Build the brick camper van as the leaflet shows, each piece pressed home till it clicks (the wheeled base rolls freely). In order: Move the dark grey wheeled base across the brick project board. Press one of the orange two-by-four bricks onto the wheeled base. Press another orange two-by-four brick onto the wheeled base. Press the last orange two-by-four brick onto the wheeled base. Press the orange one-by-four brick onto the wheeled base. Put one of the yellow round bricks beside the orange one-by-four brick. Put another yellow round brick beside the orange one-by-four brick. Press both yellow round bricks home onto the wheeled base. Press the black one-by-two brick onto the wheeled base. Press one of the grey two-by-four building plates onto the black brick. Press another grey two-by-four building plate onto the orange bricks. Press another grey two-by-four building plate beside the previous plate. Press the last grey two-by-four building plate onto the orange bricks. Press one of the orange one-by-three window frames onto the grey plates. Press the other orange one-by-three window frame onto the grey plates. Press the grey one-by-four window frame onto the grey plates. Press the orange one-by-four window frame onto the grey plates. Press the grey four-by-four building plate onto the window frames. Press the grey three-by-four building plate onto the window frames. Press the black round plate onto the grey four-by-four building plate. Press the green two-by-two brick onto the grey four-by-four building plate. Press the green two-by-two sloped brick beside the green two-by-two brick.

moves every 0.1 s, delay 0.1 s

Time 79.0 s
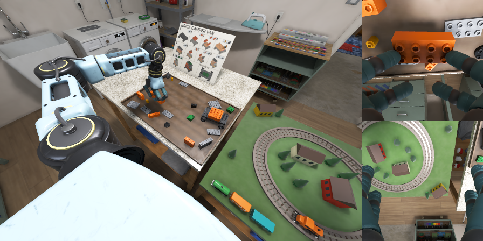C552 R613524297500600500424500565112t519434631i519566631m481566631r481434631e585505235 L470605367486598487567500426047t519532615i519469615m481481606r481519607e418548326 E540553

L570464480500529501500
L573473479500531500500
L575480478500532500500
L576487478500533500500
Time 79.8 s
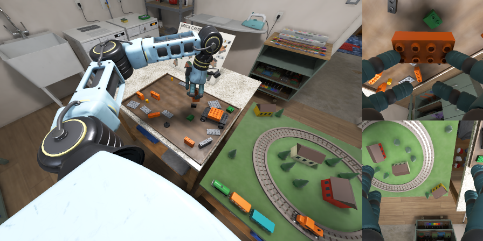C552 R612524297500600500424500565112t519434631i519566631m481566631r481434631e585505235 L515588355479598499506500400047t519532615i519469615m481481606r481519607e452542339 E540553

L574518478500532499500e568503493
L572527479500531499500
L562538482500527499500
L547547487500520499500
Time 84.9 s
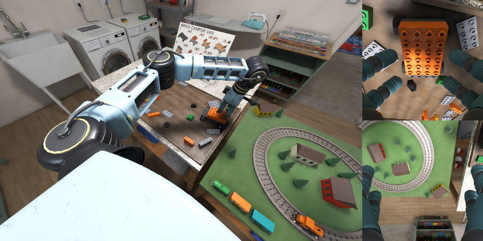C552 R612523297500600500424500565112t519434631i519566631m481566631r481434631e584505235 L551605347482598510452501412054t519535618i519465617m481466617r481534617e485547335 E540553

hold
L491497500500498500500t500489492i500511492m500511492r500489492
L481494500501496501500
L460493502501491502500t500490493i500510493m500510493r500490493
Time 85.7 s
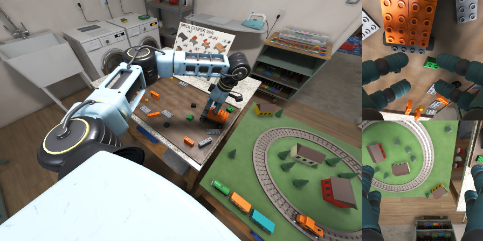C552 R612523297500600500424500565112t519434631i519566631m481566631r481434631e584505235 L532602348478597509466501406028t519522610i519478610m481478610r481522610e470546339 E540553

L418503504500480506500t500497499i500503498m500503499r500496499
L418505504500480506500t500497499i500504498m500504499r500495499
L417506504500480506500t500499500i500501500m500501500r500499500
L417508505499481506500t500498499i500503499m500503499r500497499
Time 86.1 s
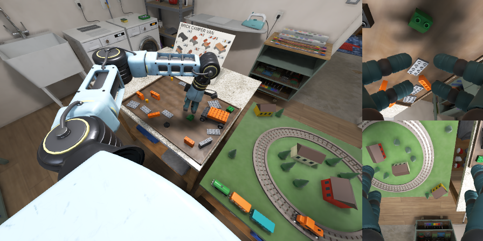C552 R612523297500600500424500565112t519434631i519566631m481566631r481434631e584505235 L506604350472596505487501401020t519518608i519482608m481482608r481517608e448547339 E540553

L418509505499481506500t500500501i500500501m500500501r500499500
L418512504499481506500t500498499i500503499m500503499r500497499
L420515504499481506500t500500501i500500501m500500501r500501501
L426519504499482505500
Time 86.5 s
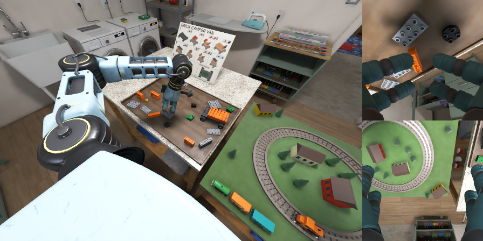C552 R612523297500600500424500565112t519434631i519566631m481566631r481434631e585505235 L480607352466594497508500400017t519517608i519484608m481484608r481515608e428548332 E540553

L435521503499484505500
L452521502499489504500i500499501m500499501
L469519501500493503500
L485513500
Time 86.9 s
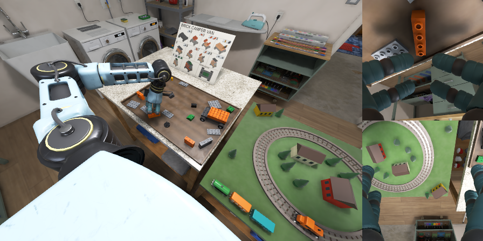C552 R612523297500600500424500565112t519434631i519566631m481566631r481434631e585505236 L461614354463593490524499403018t519517609i519483609m481483609r481517609e415549324 E540553

hold
hold
hold
hold
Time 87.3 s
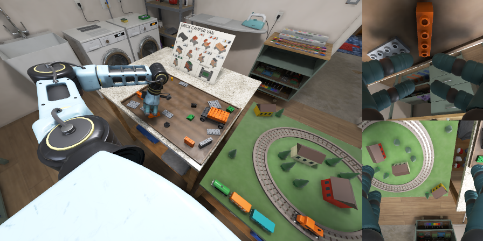C552 R612523297500600500424500565112t519434631i519566631m481566631r481434631e585505236 L458616354462592490526500403018t519517609i519483609m481483609r481517609e413550322 E540553

hold
hold
L501499498
hold
L501499498
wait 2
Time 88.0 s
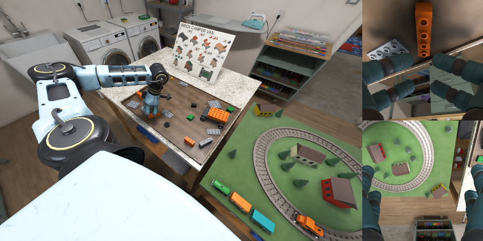C552 R612523297500600500424500565112t519434631i519566631m481566631r481434631e585505236 L458616354462592490526500403018t519517609i519483609m481483609r481517609e413550322 E540553

L501505498500499500500
L501511498
L501516498500498500500
L500517498
L500512498
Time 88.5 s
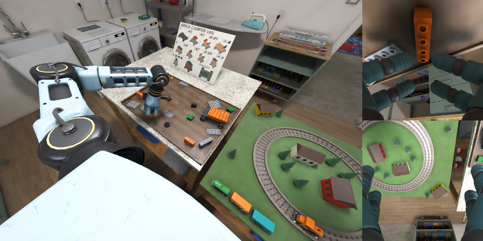C552 R612523297500600500424500565112t519434631i519566631m481566631r481434631e585505236 L459619353462592489527500404018t519517609i519483609m481483609r481517609e414550323 E540553

hold
hold
hold
L500500499
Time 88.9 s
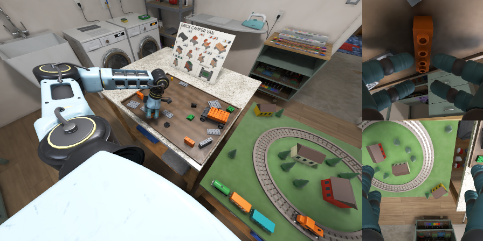C552 R612523297500600500424500565112t519434631i519566631m481566631r481434631e585505236 L459622353463592489528500404018t519517609i519483609m481483609r481517609e415550323 E540553

hold
Lt500495500i500505500m500505500r500495500
hold
Lt500495500i500505500m500505500
Lt500495500i500505500m500505500r500495500
Lt500501500i500499500m500505500r500495501
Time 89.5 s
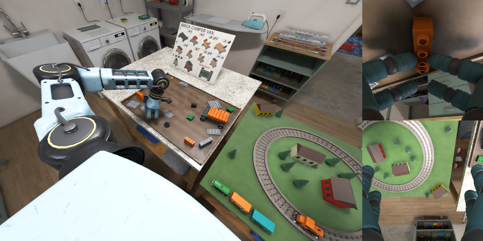C552 R612523297500600500424500565112t519434631i519566631m481566631r481434631e585505236 L459622353463592489528500404010t519513609i519487609m481487609r481513609e415550323 E540553

Lm500505500
Li500499499m500505500r500495500
Lt500499500i500501499m500501500r500499500
Lt500496498i500505497m500502497r500497497
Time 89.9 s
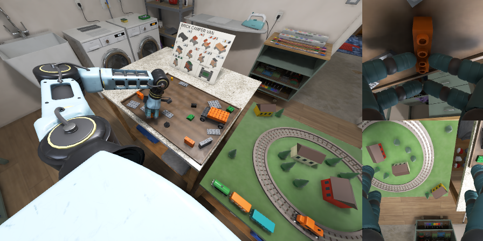C552 R612523297500600500424500565112t519434631i519566631m481566631r481434631e585505236 L459622353463592489528500404012t519513609i519486609m481493609r481508609e415550324 E540553

Lm500502497
Lm500503497r500497497
Li500504499
Li500503499m500502499
hold
L501495498i500503499
L503486498500499500500t500498499i500504498m500503498r500497498
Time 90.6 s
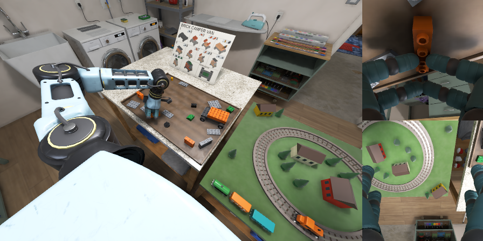C552 R612523297500600500424500565112t519434631i519566631m481566631r481434631e585505236 L459622353463592489528500404006t519511608i519489608m481494608r481507608e415550324 E540553

L514473498500496500500r500496498
L531460498500490500500
L550457497500485500500i500504498e533494526
L565461496500480500500t500497498i500505497m500504497r500496497e546493531
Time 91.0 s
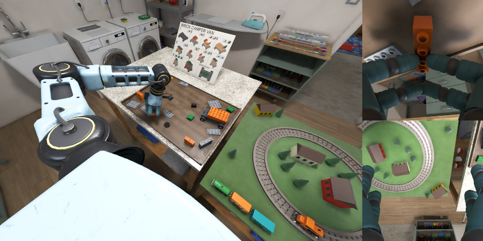C552 R612523297500600500424500565112t519434631i519566631m481566631r481434631e585505236 L462616353464592488532500405006t519511608i519489608m481494607r481506608e416550325 E540553

L574470496500477501500t500496498i500506496m500505496r500495496e557493533
L578479495500476501500i500508495m500506496r500494496e562494530
L580487495500475500500t500495497i500508494m500507495r500493495
L581493494500475499500t500494497i500509494
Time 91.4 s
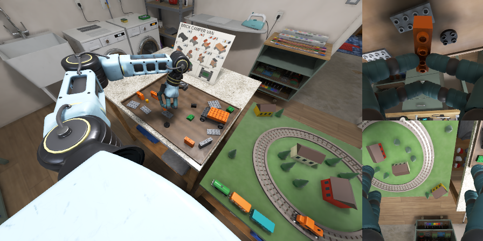C552 R612524297500600500424500565112t519434631i519566631m481566631r481434631e585505235 L484605352467592479553500415006t519511608i519489608m481494607r481506607e432548334 E540553

L582499494500475499500t500493496m500508495r500492495
L582504494500475499500i500510493m500508494r500492494
L579510494500476499500t500493495m500509494r500491494
L572515494501478499500
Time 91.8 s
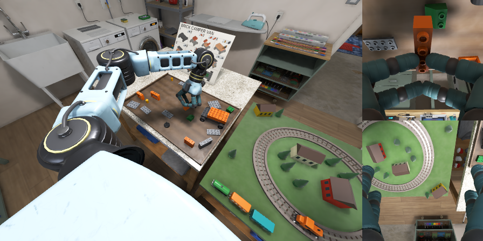C552 R612524297500600500424500565112t519434631i519566631m481566631r481434631e585505235 L510604351473592471574500433006t519510609i519489609m481495607r481505608e453548340 E540553

L558519495501482499500
L539520496501488499500
L522516498501493499500
L509511499
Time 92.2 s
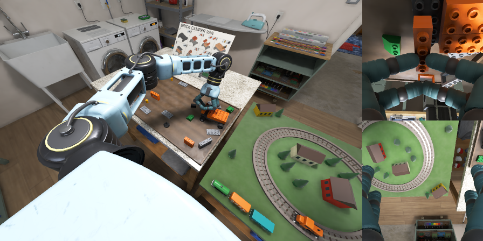C552 R612524297500600500424500565112t519434631i519566631m481566631r481434631e585505235 L530609349480592466586500450006t519510609i519489609m481495607r481505608e471552339 E540553

Lt500494496i500510493m500507495r500493494
Lt500496498i500506496m500504498r500496497
Lt500497498i500505497m500503498r500497498
hold
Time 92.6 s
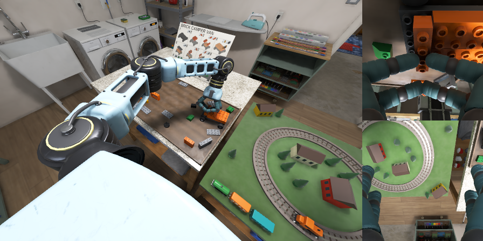C552 R612524297500600500424500565112t519434631i519566631m481566631r481434631e585505235 L533612349481592466588500452006t519510609i519489609m481495608r481506608e473553338 E540553

hold
hold
hold
L498499499
hold
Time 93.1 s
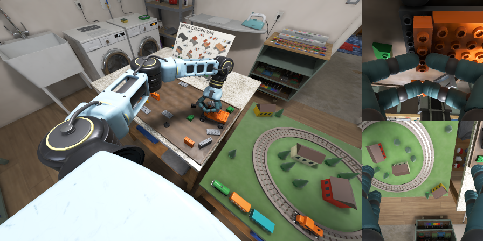C552 R612524297500600500424500565112t519434631i519566631m481566631r481434631e585505235 L533612350481592466588500452006t519510609i519489609m481494608r481506608e473553338 E540553

hold
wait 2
L500500498501499498500
L501501497502498497500
L501502497
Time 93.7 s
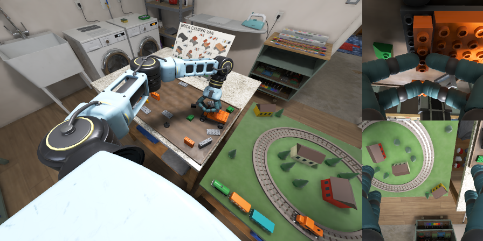C552 R612524297500600500424500565112t519434631i519566631m481566631r481434631e585505235 L533612350482592466588500452006t519510609i519489609m481494608r481506608e472553338 E540553

L501502498
hold
L500501499
L500502499
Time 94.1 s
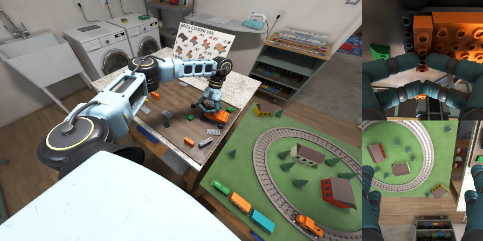C552 R612524297500600500424500565112t519434631i519566631m481566631r481434631e585505235 L533613349484593467589498454006t519510609i519489609m481494608r481506608e471553339 E540553

L499502499
L499502499
hold
hold
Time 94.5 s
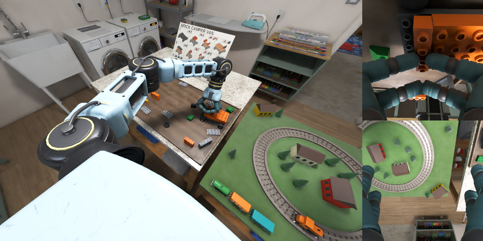C552 R612524297500600500424500565112t519434631i519566631m481566631r481434631e585505235 L533614349484593467589498454006t519510609i519489609m481494608r481506608e471553339 E540553

Lt500496498i500506496m500505497r500495497
Lt500496497i500508495m500506496r500494496
Lt500495497i500509494m500507495r500493495
Lt500494496i500510493m500508494r500492494
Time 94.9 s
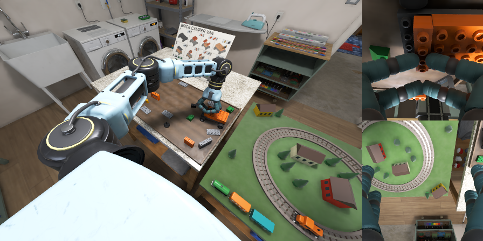C552 R612524297500600500424500565112t519434631i519566631m481566631r481434631e585505235 L533614349485593467589498454006t519511609i519489609m481495608r481506608e471553339 E540553

R499500498 Lt500493495i500511492m500508493r500491493
L500500498t500497498i500506497m500504497r500495497
L500499498t500501500i500500501m500499500r500501500
L500497498t500502500i500498500m500498500r500503500
L499494499t500505500i500495500m500496500r500505500
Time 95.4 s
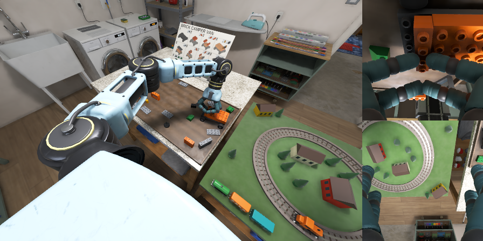C552 R612524297500600500424500565112t519434631i519566631m481566631r481434631e585505235 L534614349484593467589498454006t519511609i519489609m481494608r481507609e471553339 E540553

L499491499t500506500i500493500m500491500r500509500
L499489499i500496500m500491500r500508500
L499490498i500498500
Lm500496500r500503500
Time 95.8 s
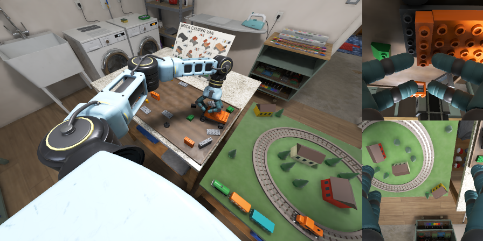C552 R612524297500600500424500565112t519434631i519566631m481566631r481434631e585505235 L533611349484593467589498454017t519517609i519484609m481486608r481515609e471553339 E540553

L500496499m500498501
L500498499
Lr500501500
hold
Lt500506500i500493500m500494500r500507500
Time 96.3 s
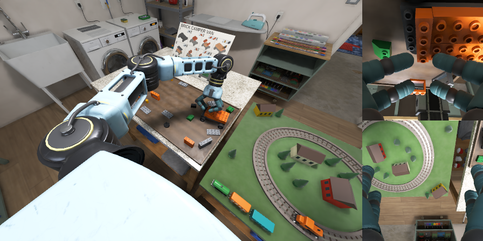C552 R612524297500600500424500565112t519434631i519566631m481566631r481434631e585505235 L533610349484593467589498454018t519517609i519483609m481483609r481517609e471552339 E540553

L500496499501495499500
L501492499503488499500
L502491500507475498500m500497500
L504491501510462498500e476491503
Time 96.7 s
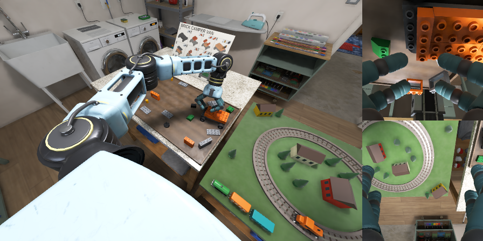C552 R612524297500600500424500565112t519434631i519566631m481566631r481434631e585505235 L534609349487594468592499460030t519523609i519477609m481478609r481523609e470552339 E540553

L505494501512453498500
L505496501513449500500
L506498501513448502500
L507500501513448503500
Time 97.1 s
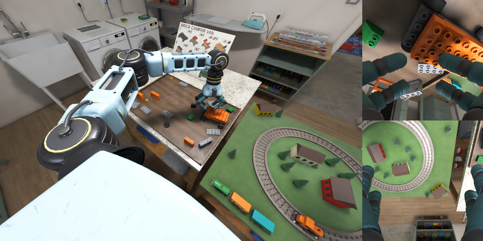C552 R612523297500600500424500565112t519434631i519566631m481566631r481434631e585505235 L536607350502598479600500509031t519523609i519477609m481477609r481523609e462549340 E540553

L508502501513447505500
L508504501512448507500
L508506501510451508500
L508508501509455508500
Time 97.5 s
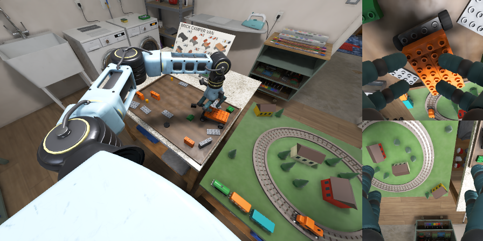C552 R612524297500600500424500565112t519434631i519566631m481566631r481434631e585505235 L538608352504600495578500562031t519523609i519477609m481477609r481523609e460547340 E540553

L505510501506465507500
L504511500504476505500
L501508499502487503500
L500504499
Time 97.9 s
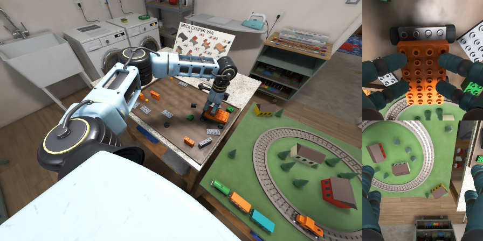C552 R612524297500600500424500565112t519434631i519566631m481566631r481434631e584505235 L540611352497600502550500587031t519523609i519477609m481477609r481523609e466547340 E540553

hold
hold
hold
L501503499501500501500
L501506499502500502500
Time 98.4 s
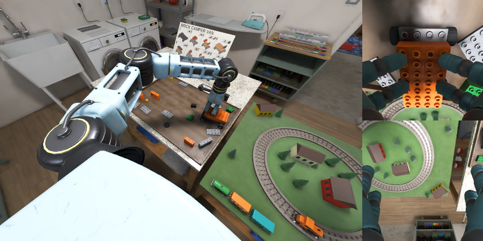C552 R612523297500600500424500565112t519434631i519566631m481566631r481434631e585505235 L540612352496600502547500588031t519523609i519477609m481477609r481523609e467547339 E540553

L501509499
L501510500
L501512500499500497500
L500516501497500494500
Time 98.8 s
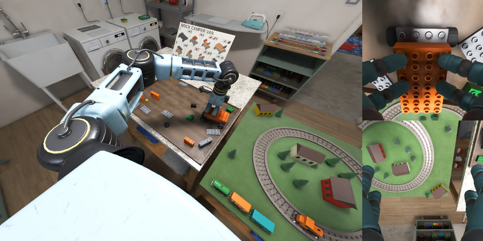C552 R612524297500600500424500565112t519434631i519566631m481566631r481434631e585505235 L541614353495600504547499588030t519523608i519477608m481477609r481523609e468548339 E540553

L500516501495500492500
L499514502496500493500i500500502r500500501
L499509501497500497500t500501502
L498503499499500500500m500499502r500501502
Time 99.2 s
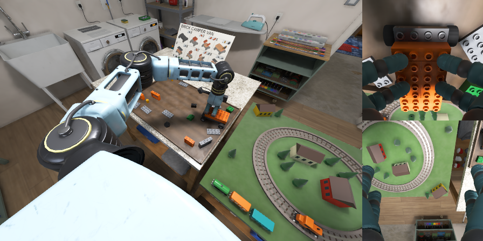C552 R613524297500600500424500565112t519434631i519566631m481566631r481434631e585505237 L542615354502600501547498588027t519521607i519478607m481478608r481522608e466550341 E540553

L497499498499500502500t500503503i500498503
L497496497500500502500i500497503m500498502r500502502e502494501
L497493497t500504503m500498502
L498491497500500501500i500497502r500502502
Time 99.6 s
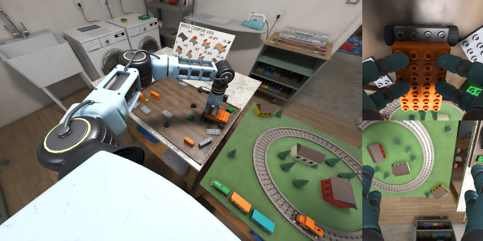C552 R612524297500600500424500565112t519434631i519566631m481566631r481434631e584505235 L541614352501600500547499588029t519523609i519478609m481477609r481523609e465549340 E540553

L499492498i500497501r500501500
Lt500499499i500500499m500500499r500500499
hold
hold
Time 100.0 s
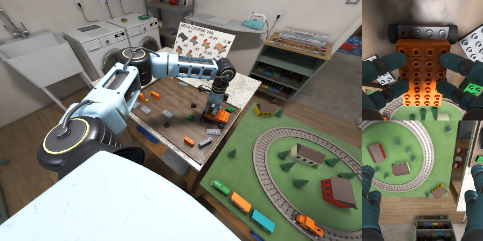C552 R612523297500600500424500565112t519434631i519566631m481566631r481434631e584505235 L541612352500600500547500588033t519525610i519476610m481476610r481524609e466547340 E540553

hold
hold
L492496500500503499500t500498499i500502498m500502499r500498499
L481494503499507499500t500496498i500506497m500506498r500494498
L461492509499514498500t500498499i500503499m500502499r500498499
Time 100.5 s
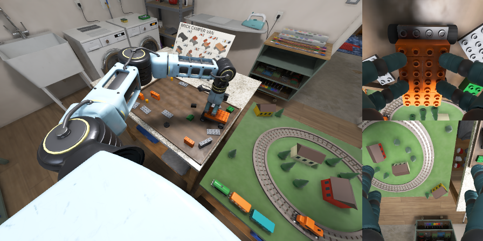C552 R612523297500600500424500565112t519434631i519566631m481566631r481434631e584505235 L540612352500600500547500588031t519524609i519477609m481477609r481523609e465547340 E540553

L442493514498521497500t500496498i500507497m500506497r500494497
L429495518497525497500t500500501i500499501m500499501r500501501
L422497519497528497500
L421500519496529497500i500497502
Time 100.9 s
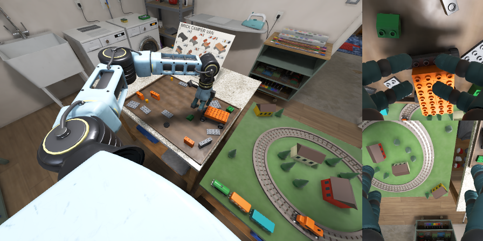C552 R612523297500600500424500565112t519434631i519566631m481566631r481434631e584505235 L525610356503600498563499577022t519520608i519482607m481481607r481519607e449547339 E540553

L421501519496529498500
L421503519496529498500
L421503519496529498500
L421505519495529498500
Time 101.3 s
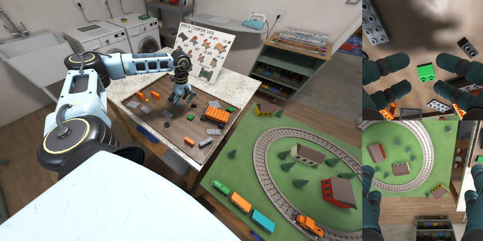C552 R612523297500600500424500565112t519434631i519566631m481566631r481434631e585505235 L500610363505600493585499553026t519521609i519479609m481479609r481521609e429548333 E540553

L421506519495529499500
L422508519495529500500
L424510519496528500500
L428513517496527500500
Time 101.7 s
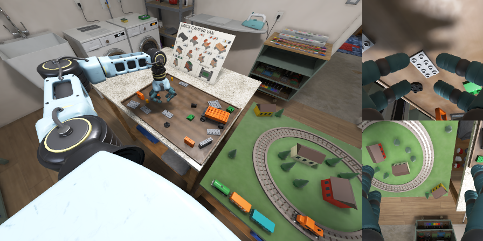C552 R612523297500600500424500565112t519434631i519566631m481566631r481434631e585505235 L475612370504599486597499524026t519521609i519479609m481479609r481521609e417549325 E540553

L436515515497524500500
L452516511497518501500
L469515507499512501500
L484511503
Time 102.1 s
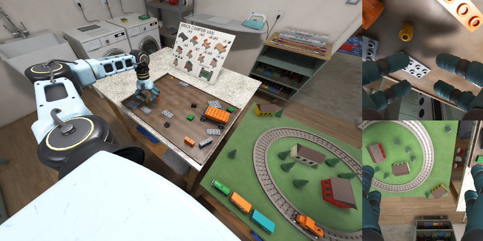C552 R612523297500600500424500565112t519434631i519566631m481566631r481434631e585505235 L454617375500598481600499497026t519521609i519479609m481479609r481521609e413549322 E540553

hold
hold
hold
L500499499500500500500
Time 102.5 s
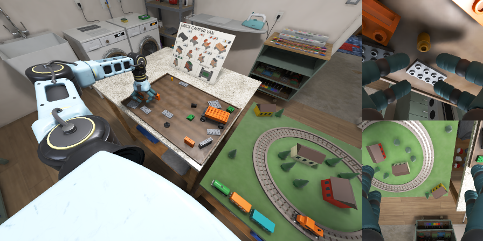C552 R613523297500600500424500565112t519434631i519566631m481566631r481434631e585505235 L450620376499598481600500492026t519521609i519479609m481479609r481521609e413549322 E540553

hold
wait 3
L501499498
hold
L501499498
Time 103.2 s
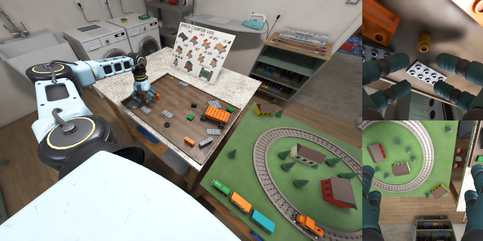C552 R612523297500600500424500565112t519434631i519566631m481566631r481434631e585505235 L450620376499598480600500492026t519521609i519479609m481479609r481521609e413549322 E540553

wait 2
L501504499
L501510499
L500514499
L500515499
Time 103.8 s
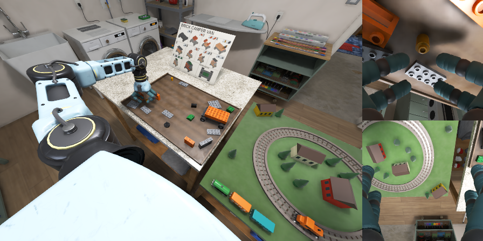C552 R612523297500600500424500565112t519434631i519566631m481566631r481434631e585505235 L450621376499598480600500492026t519521609i519479609m481479609r481521609e413550322 E540553

L500511499
hold
hold
hold
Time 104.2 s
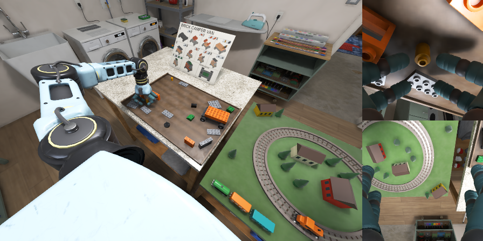C552 R612523297500600500424500565112t519434631i519566631m481566631r481434631e585505235 L450626376499598480600500492026t519521609i519479609m481479609r481521609e414550323 E540553

hold
Lt500495500i500505500m500505500r500496500
hold
Lt500495500r500496500
Lt500495500i500505500m500505500r500496500
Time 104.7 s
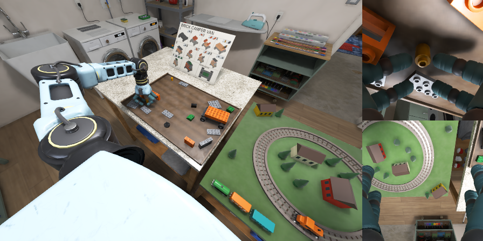C552 R612523297500600500424500565112t519434631i519566631m481566631r481434631e585505235 L450626376499598480600500492018t519517609i519483609m481483609r481518609e414550323 E540553

Lt500495500i500505500m500505500r500496500
Lt500495500i500505500m500505500r500496500
Lt500501500i500499500m500505500r500496501
Lm500505500r500496500
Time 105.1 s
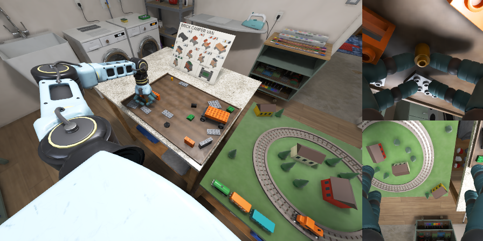C552 R612523297500600500424500565112t519434631i519566631m481566631r481434631e585505235 L450626376499598480600500492011t519513610i519486610m481488609r481514608e414550323 E540553

Lm500505500r500495500
Lm500505500r500495500
Lm500505501r500495501
Lr500495501
